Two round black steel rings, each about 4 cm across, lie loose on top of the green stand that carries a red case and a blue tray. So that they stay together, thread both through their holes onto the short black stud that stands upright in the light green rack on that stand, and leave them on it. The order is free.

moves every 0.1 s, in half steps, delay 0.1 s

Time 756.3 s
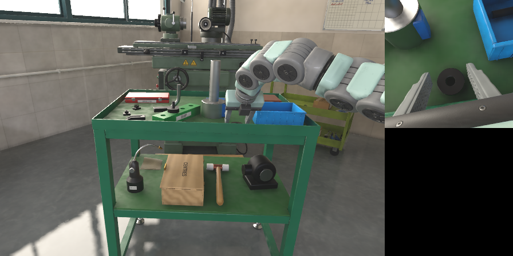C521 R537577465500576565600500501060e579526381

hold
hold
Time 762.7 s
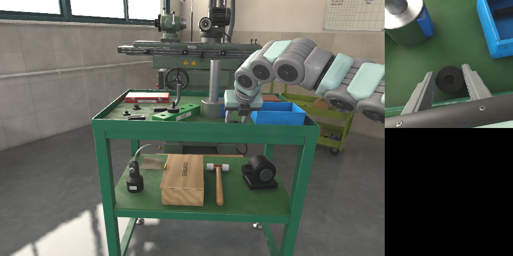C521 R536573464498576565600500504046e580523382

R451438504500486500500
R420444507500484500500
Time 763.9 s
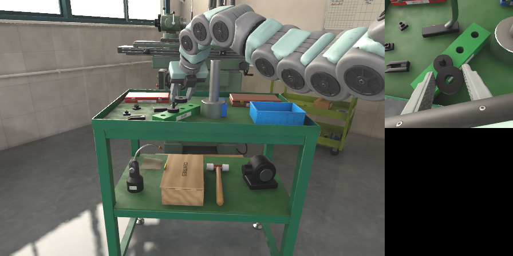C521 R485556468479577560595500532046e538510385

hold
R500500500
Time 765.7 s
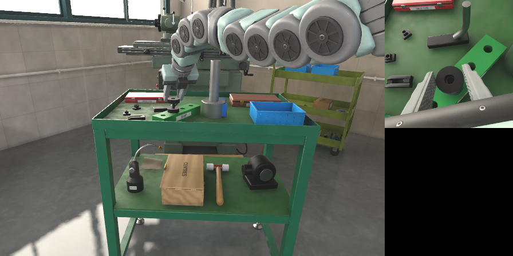C521 R480560479479576561594500533046e526503388

R500518500
R500520500
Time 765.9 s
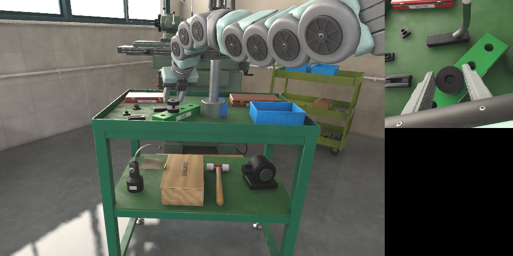C521 R480563479479576561594500533046e526504387

R500516500
R500510500
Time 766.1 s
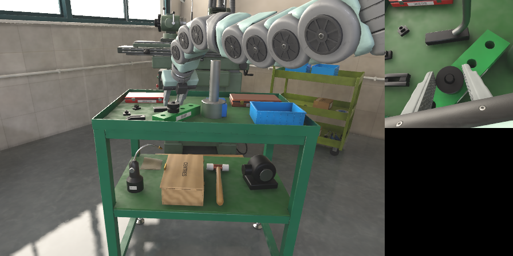C521 R480564479479576561594500533046e525504387

R502506501
hold
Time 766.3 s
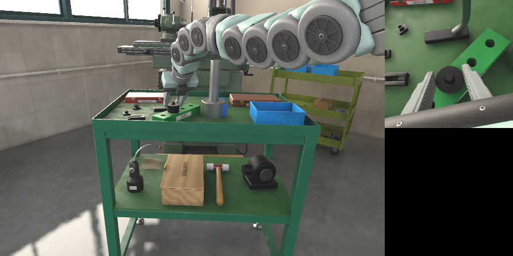C521 R480565479479576561594500533046e525505387

hold
R500502500500500500514
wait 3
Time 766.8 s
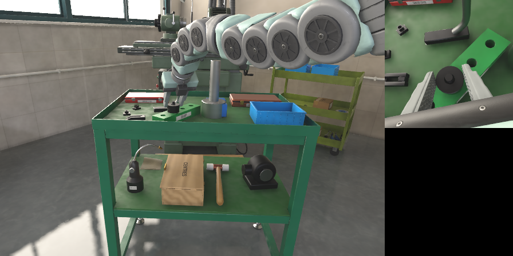C521 R480565479479576561594500533046e525505387

hold
hold
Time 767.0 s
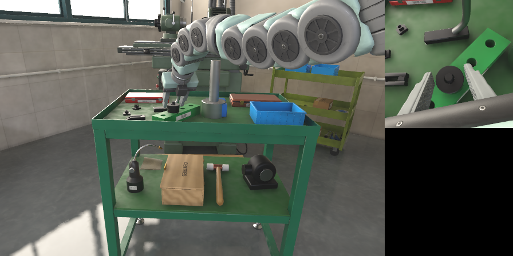C521 R480565479479576561594500533060e525505387

hold
hold
R501496498
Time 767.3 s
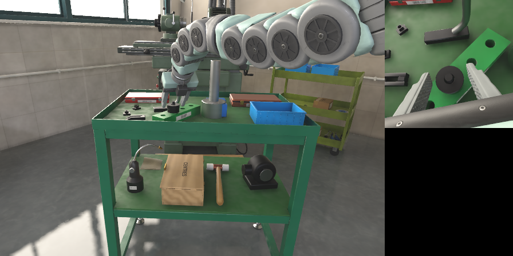C521 R480565479479576561594500533060e525505387

R501490496
R503480490
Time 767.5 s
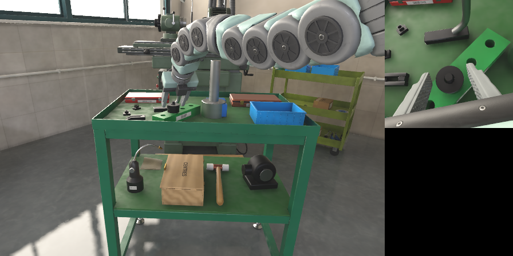C521 R480564479479576561594500533060e526505387

R505466484
R510454475
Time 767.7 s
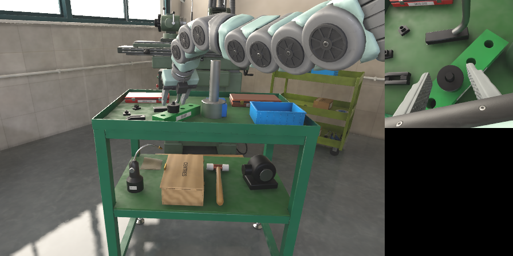C521 R481561477479576561595500533060e528506387

R512440466
R514434457499500502530
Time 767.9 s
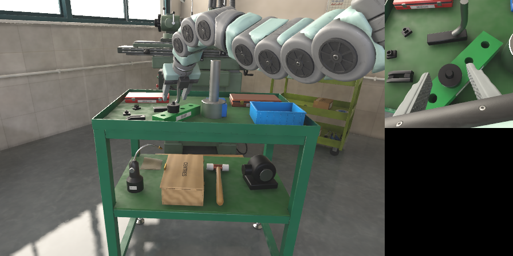C521 R482555473479576561594500533060e533507386

R515434456
R514442457
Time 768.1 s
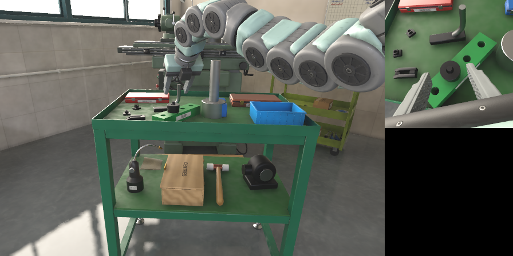C521 R484548468479576561595500533060e538506386

R512452463e528478500
R510466472498500499500
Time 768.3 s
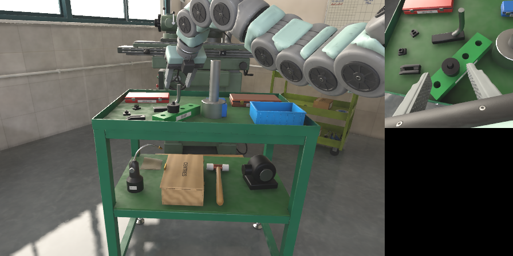C521 R485542464478576562594501533070e542505386

R507480482
R502486491
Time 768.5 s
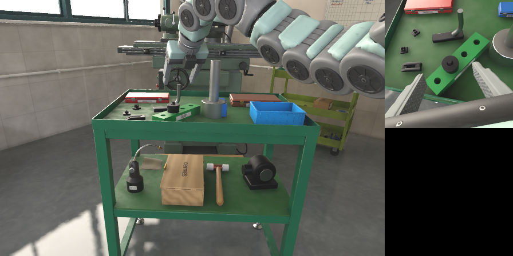C521 R486540462479576561595500533088e543503386

hold
hold
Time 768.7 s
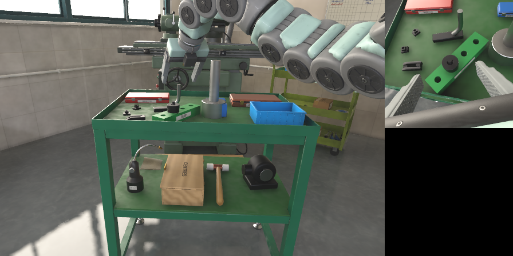C521 R486539462479576561595500533090e543503386

hold
hold
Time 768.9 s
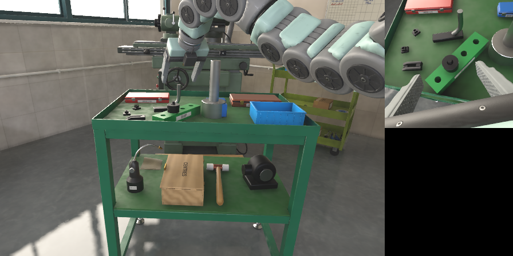C521 R486539462479576561595500533090e543503386

hold
hold
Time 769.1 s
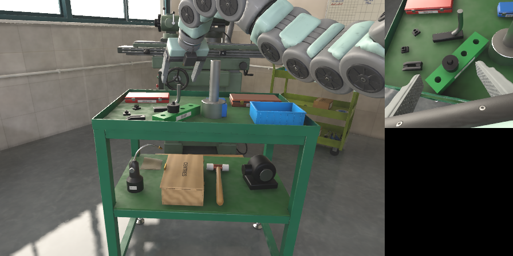C521 R486539462479576561595500533090e543503386

hold
hold
